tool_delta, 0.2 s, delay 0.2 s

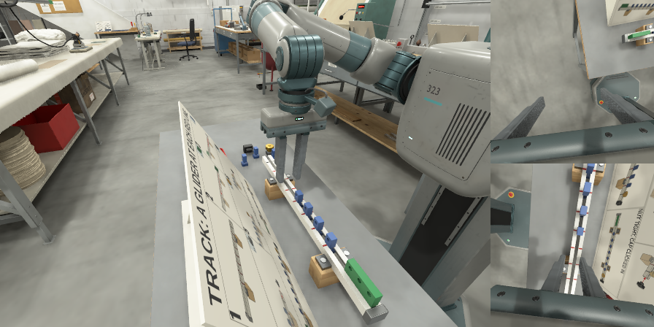R 93 332 450, -1 100 0, -96 -1 -28, 32. L 355 176 -30, 0 100 0, -23 0 97, 128. Base. Camera 416, -2 55 83, 100 3 0

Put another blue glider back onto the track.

R390475501500499500500 L500500500500500500500 B500500500
